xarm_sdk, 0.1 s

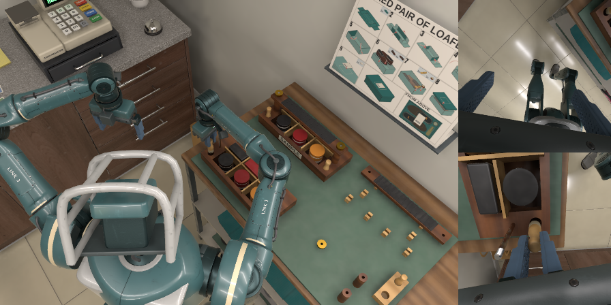R 531 15 130, 0 0 -100, -90 43 0, 16. L 356 216 344, 0 0 -100, 0 -100 0, 110. Base. Camera -206 -276 1254, 53 16 -83, 28 -96 0
right.set_servo_cartesian([530.7, 15.4, 129.8, 180.0, 0.1, -115.4])
right.set_gripper_position(127)
left.set_servo_cartesian([356.1, 216.5, 344.1, 180.0, 0.0, 0.1])
left.set_gripper_position(850)
base.move(0.0, 0.0, 0.0)

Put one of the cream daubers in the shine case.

right.set_servo_cartesian([528.6, 15.4, 120.9, 180.0, 0.1, -115.4])
right.set_gripper_position(3)
left.set_servo_cartesian([356.1, 216.4, 344.2, 180.0, 0.0, 0.1])
base.move(0.3, 0.0, 0.0)
